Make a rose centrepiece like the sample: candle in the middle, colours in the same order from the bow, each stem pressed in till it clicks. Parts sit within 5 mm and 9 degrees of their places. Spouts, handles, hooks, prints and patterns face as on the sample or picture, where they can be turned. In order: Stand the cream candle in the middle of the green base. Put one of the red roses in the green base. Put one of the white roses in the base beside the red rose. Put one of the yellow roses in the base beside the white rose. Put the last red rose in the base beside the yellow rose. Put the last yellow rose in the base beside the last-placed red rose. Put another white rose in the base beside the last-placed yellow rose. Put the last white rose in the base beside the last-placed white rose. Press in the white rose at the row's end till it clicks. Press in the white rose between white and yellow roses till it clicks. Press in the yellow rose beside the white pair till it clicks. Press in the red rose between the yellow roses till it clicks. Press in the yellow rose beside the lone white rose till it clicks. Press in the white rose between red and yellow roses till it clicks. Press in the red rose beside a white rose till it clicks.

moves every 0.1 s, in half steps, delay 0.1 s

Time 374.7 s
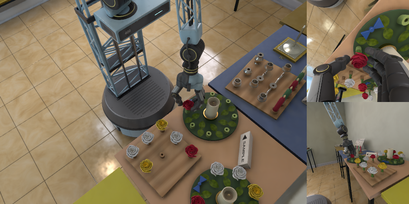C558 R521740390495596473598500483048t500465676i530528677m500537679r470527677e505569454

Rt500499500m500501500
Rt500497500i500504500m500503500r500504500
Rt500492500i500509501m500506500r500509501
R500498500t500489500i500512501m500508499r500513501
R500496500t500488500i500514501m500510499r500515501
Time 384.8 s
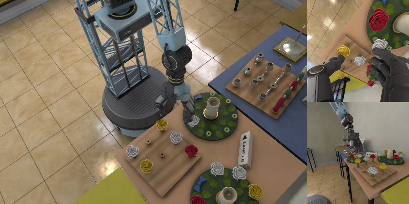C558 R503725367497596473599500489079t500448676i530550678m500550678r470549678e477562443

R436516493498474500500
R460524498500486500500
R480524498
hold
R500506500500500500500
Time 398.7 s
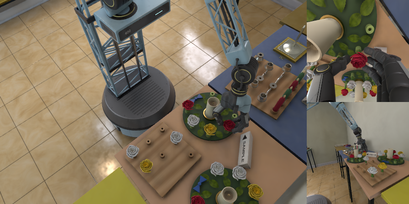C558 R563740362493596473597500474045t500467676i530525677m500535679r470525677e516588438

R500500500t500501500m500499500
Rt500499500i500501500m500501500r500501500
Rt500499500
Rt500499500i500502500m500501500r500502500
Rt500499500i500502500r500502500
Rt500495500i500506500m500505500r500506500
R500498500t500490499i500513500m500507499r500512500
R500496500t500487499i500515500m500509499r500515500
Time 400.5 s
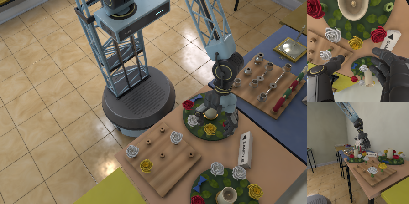C558 R541723351493596473597500474079t500448676i530549678m500550678r470549678e499576437

R394490451e442488476
R392494449
R392496449
R392500449
R394502449
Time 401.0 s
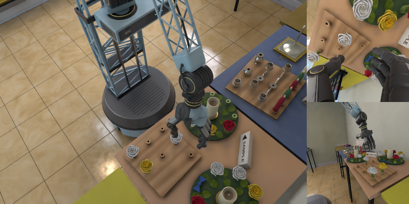C558 R514721338493596473597500474079t500448676i530549678m500550678r470549678e483573431

R394506451
R394508451
R394512451
R398516452
R410520459
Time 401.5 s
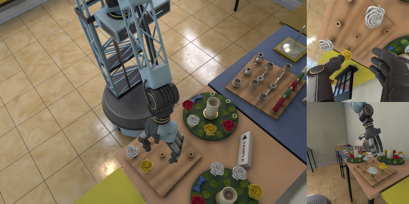C558 R486723326493596473597500474079t500448676i530549678m500550678r470549678e468574423

R429524467
R457526481
R480522490
R495514497
hold
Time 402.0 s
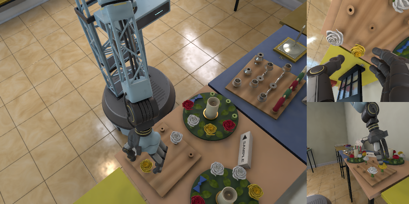C558 R473729319493596473597500474079t500448676i530549678m500550678r470549678e459579416

hold
hold
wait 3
R500522500t500503499i500496500m500496500r500496500
R500544500t500507499i500493500m500493500r500493500
R500554500t500510500i500490501m500490500r500490501
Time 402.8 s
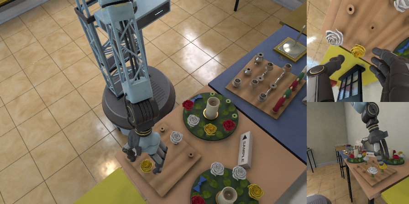C558 R473730319493596473597500474078t500448676i530549678m500550678r470549678e460580415

R500546500t500512500i500489500m500489500r500489500
R498528502t500512500i500488500m500488500r500488500
R498514502t500512500i500488500m500488500r500488500
Rt500512500i500488500m500488500r500488500
Rt500501500i500488500m500500499r500488500
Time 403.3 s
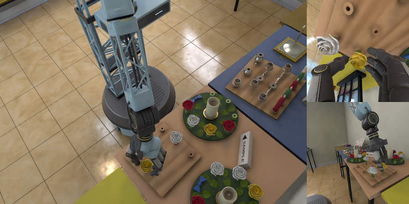C558 R473740319493596473597500474049t500463676i530533678m500535678r470533678e462585411

Rt500501499i500502500m500498499r500502500
Rt500504498i500503499m500496498r500504499
Rt500506498m500495499r500504499
hold
Rt500506499i500498500m500493499r500498500
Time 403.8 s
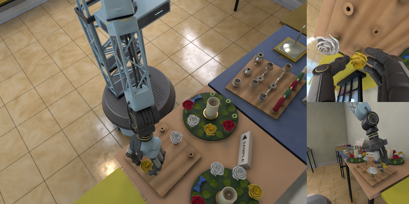C558 R473740319493596473597500474046t500465675i530529677m500535678r470529677e462585411

hold
hold
hold
R500476500t500505499m500492499
R505454503
R529442516
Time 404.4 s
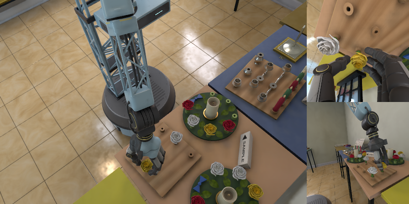C558 R473739319493596473597500474044t500467675i530527677m500534678r470528677e461584411

R555450532
R580456545
R591460554
R598464557
R600468558
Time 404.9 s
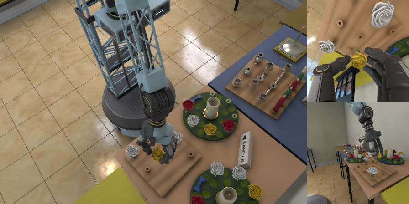C558 R488726328493596473597500474044t500467675i530527677m500534678r470527677e468575422

R600472558
R600476560
R600478558
R602478558
R600482559
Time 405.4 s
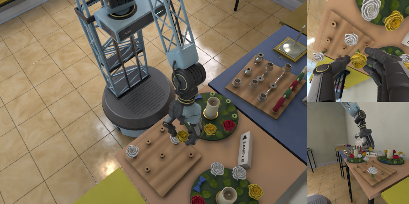C558 R513719343493596473597500474043t500467675i530527677m500534678r470527677e482570434

R602486560
R602490560
R602492558
R602498558
R602504560
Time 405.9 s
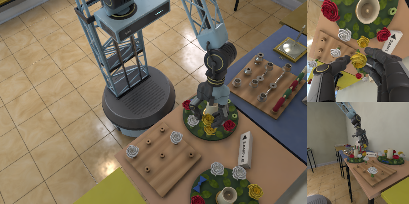C558 R539716358493596473597500474043t500467675i530527677m500533678r470527677e495569444

R602512560
R600520558
R595536554
R586552550500500498500
R562564537
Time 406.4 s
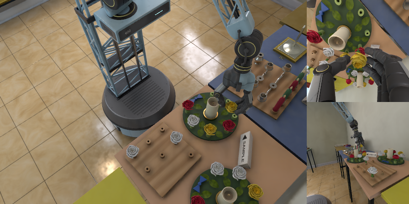C558 R565720373492596473597500474043t500467675i530527677m500533678r470527677e509574450

R536566522
R514554509
R505536503
hold
R500504500
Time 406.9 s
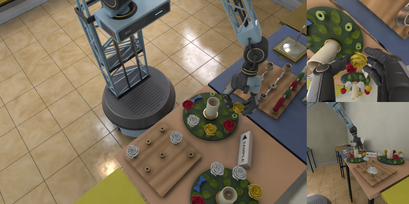C558 R575734379493596473596500474044t500467675i530527677m500534679r470527677e520583450

hold
hold
hold
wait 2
R498504500
R496510499i500499500m500490498r500499500
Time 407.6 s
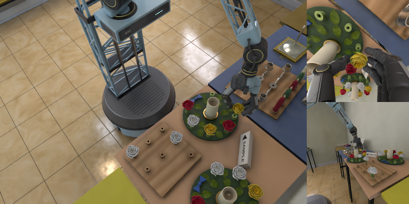C558 R575735379493596473597500474046t500466675i530527677m500535679r470527677e520583449

R496518499
R498522500
R500522500
R500516500
R500508500
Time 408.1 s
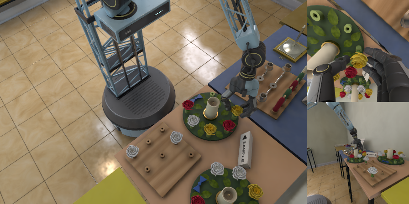C558 R574739379493596473597500474046t500466675i530526677m500535679r470527677e522586448

hold
hold
R500502500t500504499m500492498
Rt500501500m500497500
R500502500t500499500m500501500
Ri500501500r500501500
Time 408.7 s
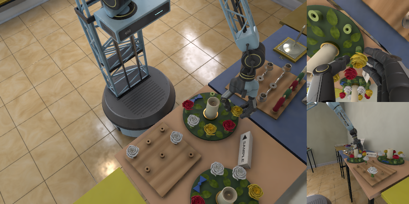C558 R574740379493596473597500474046t500466675i530526677m500535679r470527677e523586448

Rt500499500i500502500m500501500r500502500
Rt500499500m500501500
R500498500t500497500i500504500m500503500r500504500
Rt500492500i500509500m500506499r500509500
R500496500t500490500i500514500m500508499r500513500
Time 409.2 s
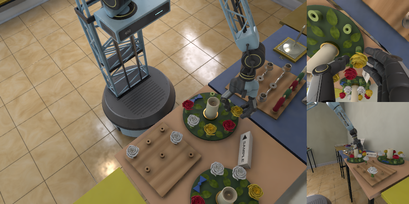C558 R574740379493596473597500474051t500464676i530528677m500538679r470529677e523587448

R500492500t500488500i500516500m500510499r500515500
R500478500t500488501i500515501m500510500r500514501
R498460500t500492500m500506500r500510501
R489434496
R475414491500498500500i500502500m500499500
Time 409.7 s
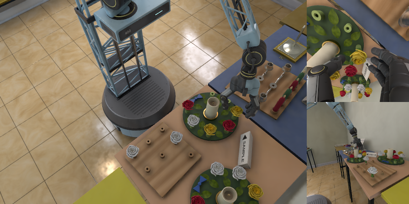C558 R574736379493596473597500474077t500450676i530548678m500550678r470547678e521584449

R451412480500494500500m500499500
R428426471502494502500
R412448463502494502500
R404466460500492500500
R396482458500492500500
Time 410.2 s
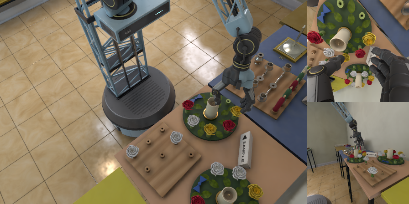C558 R561717373494596473598500478078t500448676i530550678m500550678r470549678e505571451

R393494455500494500500
R395504456502494500500
R397510456500492500500
R396518458500492502500
R398524458500494502500
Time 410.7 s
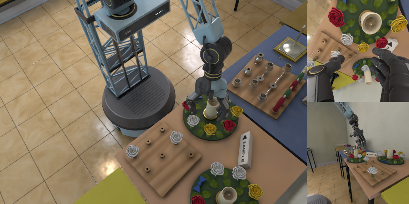C558 R534716362496596473599499485078t500448676i530550678m500550678r470549678e489565445

R402532459500494500500
R404534462500494500500
R419538469
R440538475500498500500
R466534485
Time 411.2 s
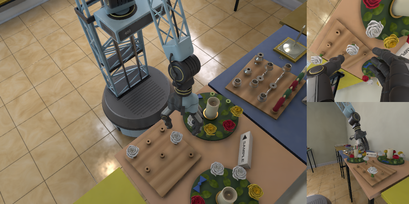C558 R510724352498596473600500490078t500448676i530550678m500550678r470549678e478567436

R483526492
R494514499
hold
hold
hold
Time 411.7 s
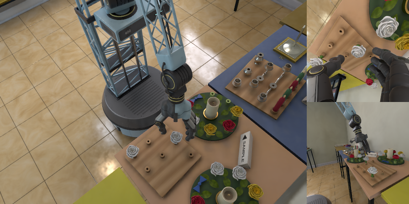C558 R505729350498596473600500491078t500448676i530550678m500550678r470549678e477570432

hold
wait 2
R500522500t500504500i500497500m500497500r500497500
R502544502t500507500i500493500m500493500r500493500
R502554502t500510500i500490500m500490500r500490500
R502544500t500512500i500488500m500488500r500488500
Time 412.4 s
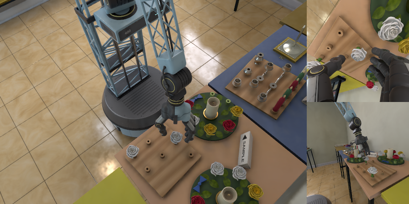C558 R505735350498596473600500491071t500452676i530546678m500546678r470545678e479572429

R500528500t500512500i500488500m500488500r500488500
R498514500t500512500i500488500m500488500r500488500
Rt500512500i500488500m500488500r500488500
Rt500504500i500488500m500499500r500488500
Rt500501499i500501499m500497498r500500499
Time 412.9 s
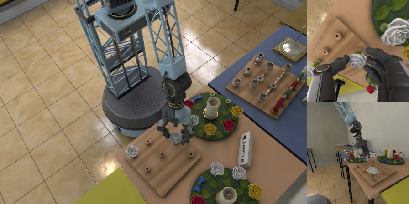C558 R505740350498596473600500491046t500465676i530529678m500534679r470528679e483576426

Rt500503498i500503499m500495498r500502499
Rt500505498i500504499m500494498r500503499
hold
Rt500507499i500498500m500493499r500498500
Rt500506499
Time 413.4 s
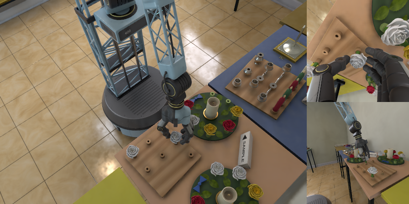C558 R505740350498596473600500491045t500466675i530529677m500534678r470528678e483576427

hold
Rm500492499
R500496500i500499500
R502478500m500492499
R504456501
R522436503
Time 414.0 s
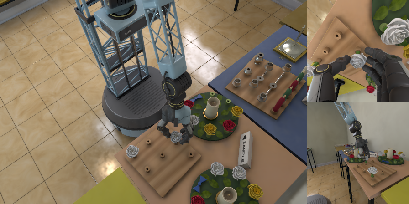C558 R505740350498596473600500491043t500467675i530527677m500534679r470526678e482575427

R543430507500498500500
R573434513500496500500
R588444520500494500500
R598456529500494500500
R600468539500492500500
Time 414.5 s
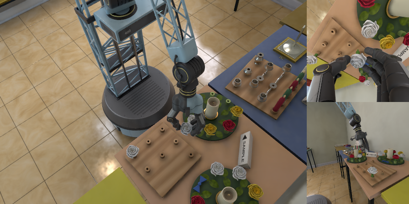C558 R518723353499596472600500494043t500467675i530527677m500533679r470526678e482568436

R600476547500492500500
R597480553500494500500
R594486560500494500500
R591492566500494500500
R585500573500492500500
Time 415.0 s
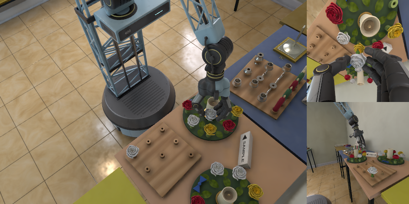C558 R543716365500596472600500499043t500467675i530527677m500533679r470526678e491566445

R578506577500492500500
R572516584502494500500e535502530
R566524587502494498500
R556538585500494498500
R545550579500494500500
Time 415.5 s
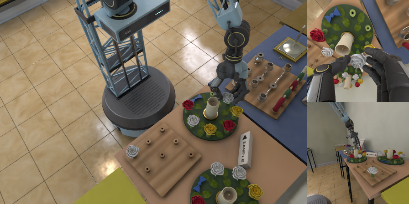C558 R562718384501596473600500505043t500467675i530527677m500533679r470526678e502567454

R532558562500496500500
R517560538
R504548519
R502532509i500499500m500492498r500499500
R500514502
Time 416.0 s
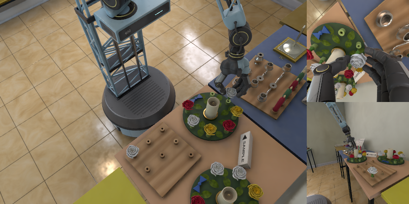C558 R570733399502596473600500508043t500467675i530527677m500534679r470526678e514573458

R498504498
hold
hold
R500500500
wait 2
R502504502
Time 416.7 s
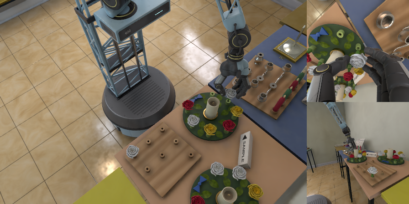C558 R570735400502596473600500508045t500466675i530526677m500535679r470526678e515574458

R502510502
R502518502
R500522500
R500522500
R500518502
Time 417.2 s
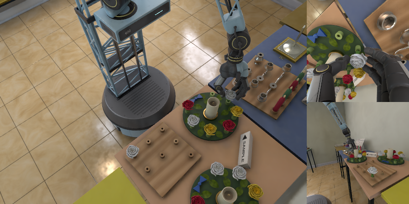C558 R570738400502596473600500508045t500466675i530526677m500535679r470526678e517575458

R500510502
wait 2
R500500500t500505499m500492498
Rt500502500m500497500
Rt500499500m500501500r500501500
R500500500i500501500
Rt500499500i500502500m500501500r500502500
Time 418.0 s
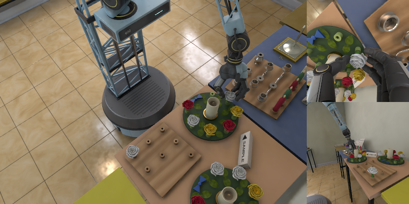C558 R571740400502596473600500508048t500465676i530526677m500536679r470526678e519577458

Rt500499500r500502500
Rt500497500i500504500m500503500r500504500
R500498500t500492500i500509500m500506499r500509500
R500496500t500489500i500514500m500508499r500514500
R500492500t500488500i500515500m500509499r500515500
R498476500t500488500i500515500m500510499r500515500
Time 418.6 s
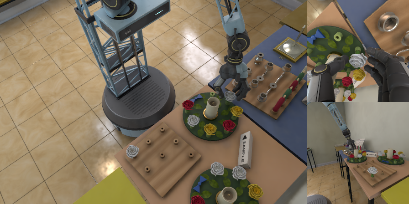C558 R571740400502596473600500508059t500459676i530534678m500541679r470534678e519577458

R496458497
R484434490500498500500t500495500m500503500
R467422481t500498500
R442422465500498500500
R421436457500496500500
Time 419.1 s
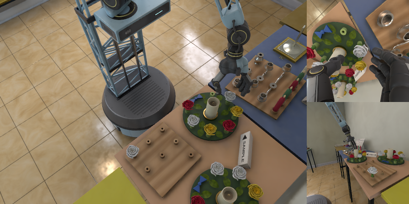C558 R568728398503596472600500509079t500448676i530549678m500550678r470549678e509569459

R407454448
R401466445502496500500
R402478443502496502500
R398484442500494502500
R400490442
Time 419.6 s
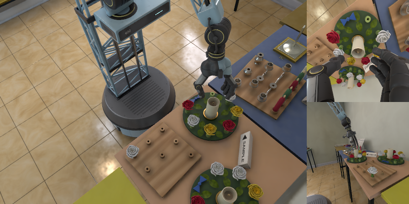C558 R545716385504596473599500513078t500448676i530549678m500550678r470549678e489560455

R396494442500496500500
R398498442500496500500
R398502442500496500500
R397504444500496500500
R398506442500494500500
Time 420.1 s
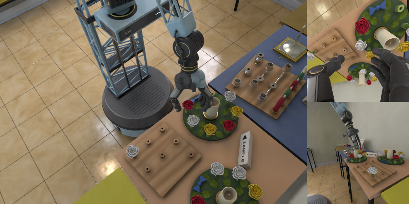C558 R519715370505596473599500517078t500448676i530549678m500550678r470549678e473558448

R398508442
R398510442500496500500
R399514444500496500500
R398516442500496500500
R398518442500496502500
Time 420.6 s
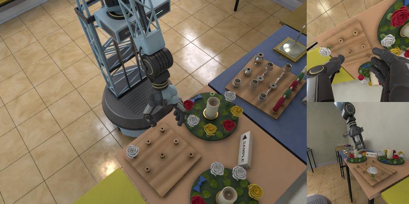C558 R493717355506596473598500522078t500448676i530549678m500550678r470549678e455560438

R399520444500496502500
R403524445500496500500
R403526447500496500500
R416528454
R434528464
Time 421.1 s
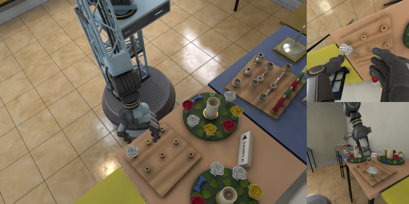C558 R467723341507596474597500525078t500448676i530549678m500550678r470549678e437567428

R462528478
R480526490
R495514497
R500504500
hold
